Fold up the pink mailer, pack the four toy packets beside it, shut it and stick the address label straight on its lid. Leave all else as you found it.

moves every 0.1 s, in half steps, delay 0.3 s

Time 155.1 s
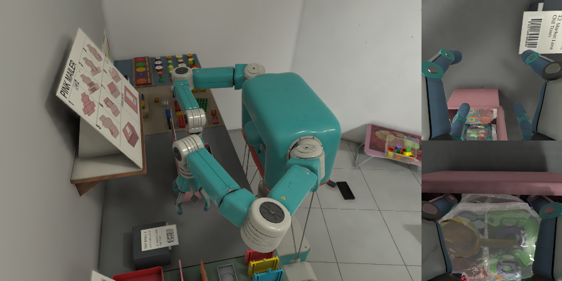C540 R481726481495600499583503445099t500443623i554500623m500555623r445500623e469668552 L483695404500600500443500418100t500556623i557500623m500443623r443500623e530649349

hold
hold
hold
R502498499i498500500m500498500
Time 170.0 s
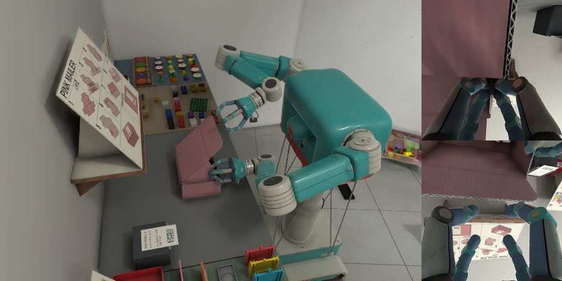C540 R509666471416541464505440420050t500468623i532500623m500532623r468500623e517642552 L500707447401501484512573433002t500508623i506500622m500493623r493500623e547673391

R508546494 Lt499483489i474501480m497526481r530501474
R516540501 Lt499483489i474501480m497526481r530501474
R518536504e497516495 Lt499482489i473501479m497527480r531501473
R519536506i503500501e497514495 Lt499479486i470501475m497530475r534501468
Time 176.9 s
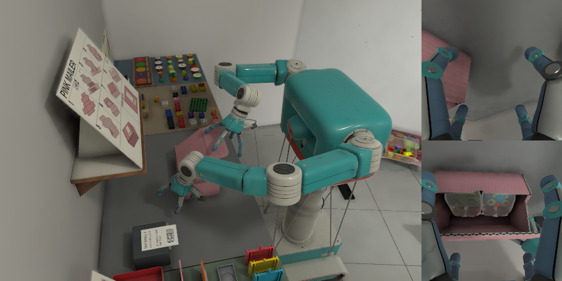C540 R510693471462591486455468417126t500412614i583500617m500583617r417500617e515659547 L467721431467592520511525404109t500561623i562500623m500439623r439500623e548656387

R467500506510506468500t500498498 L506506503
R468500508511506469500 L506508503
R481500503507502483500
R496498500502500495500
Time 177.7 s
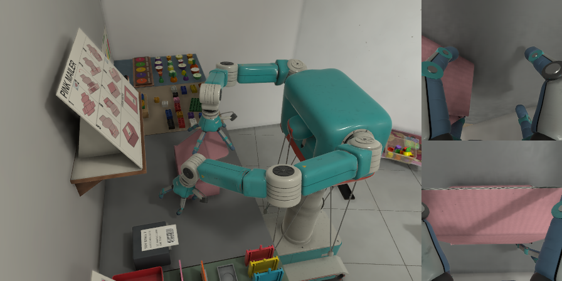C540 R499693473500600500443500418126t500400604i601500604m500601604r400500605e517655541 L469724432467592520511525404110t500561623i562500623m500438623r439500623e548657386

hold
R505510502
R508532503501500502500
R504536503
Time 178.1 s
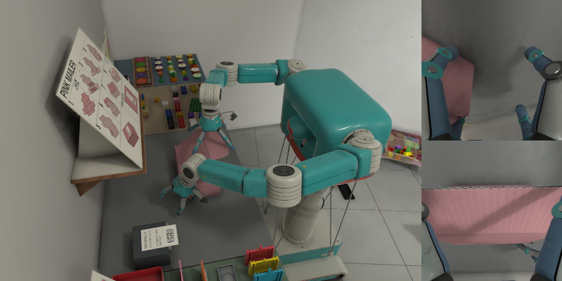C540 R498693473500600500443500418126t500400604i601500604m500601604r400500605e517655541 L469724432467592520511525404110t500561623i562500623m500438623r439500623e549658386

R496518500
R487502498
R485500497i499500501
R486508498i498500502
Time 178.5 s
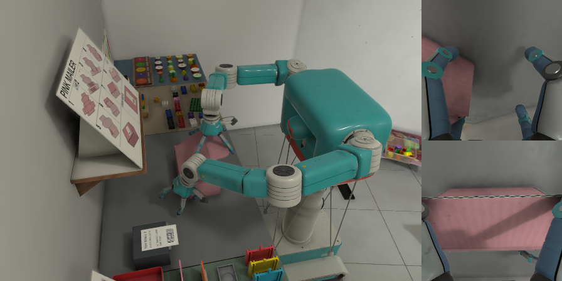C540 R499698474500600500443500418126t500400604i602500603m500601604r400500605e516658542 L469724432467592520511525404110t500561623i562500623m500438623r439500623e549658386

R488522499t500499499
R487534498502502499500i497500503
R483536498i497500503
R478534496501504497500i497500503
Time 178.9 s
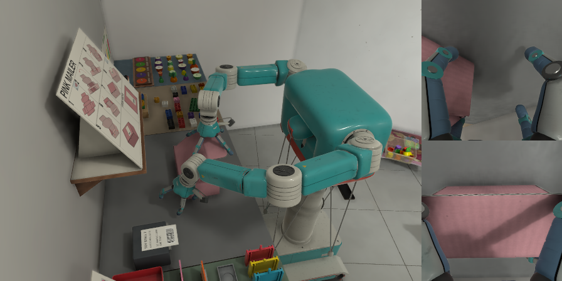C540 R497700473500600500444500417126t500400604i603500601m500601604r400500605e516659541 L469724431467592520512525404109t500561623i562500623m500439623r439500623e548658386

R475530495503504496500i497500502
R478522498503504489500r499500499
R486506498505502479500i499500500
R491498500506502472500i500500499
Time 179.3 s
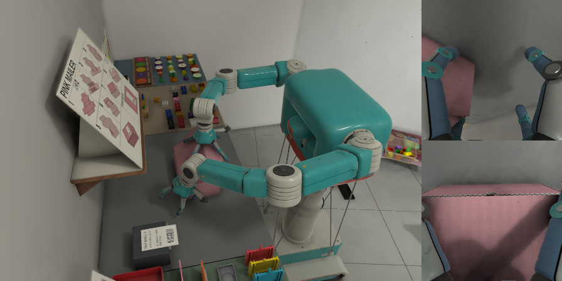C540 R493707472502600500444501417126t500400604i601500604m500601604r399500604e517663540 L469724432467592520512525404109t500561623i562500623m500439623r439500623e548658387

R494496501506502468500i501500497 Lm500499500
R498498501504502473500i502500496
Ri502500496
Ri503500495
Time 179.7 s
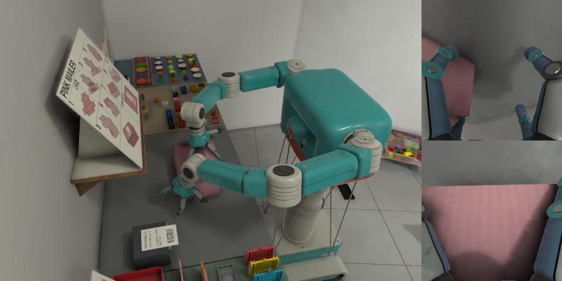C540 R490709472517599504444513418126t500399604i598500606m500602603r398500602e519663532 L469724431467592520512525404109t500561623i562500623m500439623r439500623e548658387

Ri503500494r502500502
Ri504500493
Rt500499499i504500493r502500502
Ri504500493r502500502
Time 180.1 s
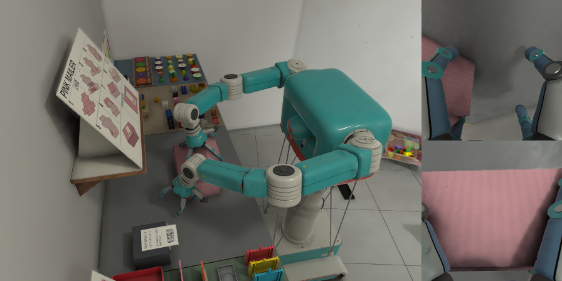C540 R490708472524597505445518418126t500400604i600500605m500602603r397500602e521662526 L469724432467592520512525404110t500561623i562500623m500438623r439500623e548658386

Ri504500493
Ri504500493
Ri503500494
Ri503500494
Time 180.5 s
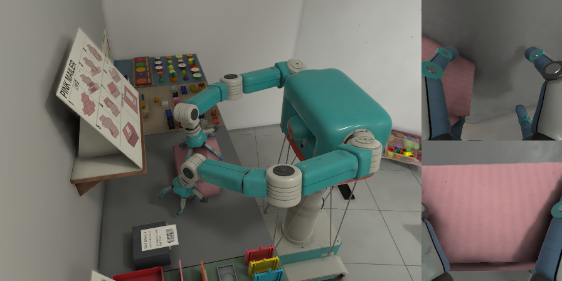C540 R490708472524597505445518418126t500399604i603500602m500602603r398500603e521662526 L469724432467592520512525404110t500561623i562500623m500438623r439500623e548658386

Ri503500494
R500502500i502500494
R498504501501500493500i502500495
R496506502500498491500i502500495
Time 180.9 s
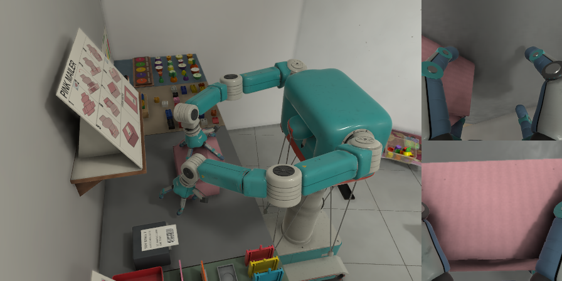C540 R490708472524597506445518418126t500399603i605500599m500602603r398500603e521662526 L469724432467592520511525404110t500561623i562500623m500438623r439500623e548658386

Ri502500495 L503498501
R501504502500500496500i502500495
Ri502500495
Ri502500495
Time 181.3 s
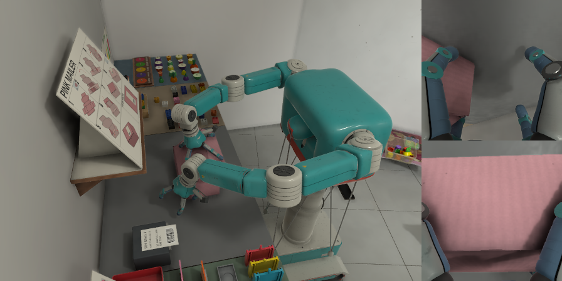C540 R489709472527596506446520418126t500399603i605500599m500602603r398500603e523662523 L469724431467592520511525404110t500561623i562500623m500438623r439500623e548658386

R501502502497502499500i502500495
R496498502497504506500i502500495 Lm500500499
R495494503497504515500i502500495
R494490501495506525500i502500495
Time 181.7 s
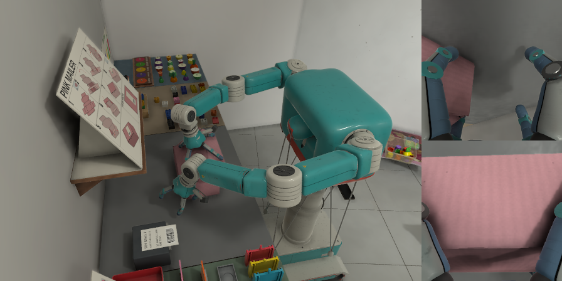C540 R489709472527596507446520418126t500399603i605500599m500602603r399500603e523662522 L469724431467592520511525404110t500561623i562500623m500438623r439500623e548658386

R492490502493506531500i502500495r499500499e480492558 Lm500499500
R489492501492504533500i502500495e484492551
R488496499493502535500i502500495
R486496498493502535500i502500495r499500499
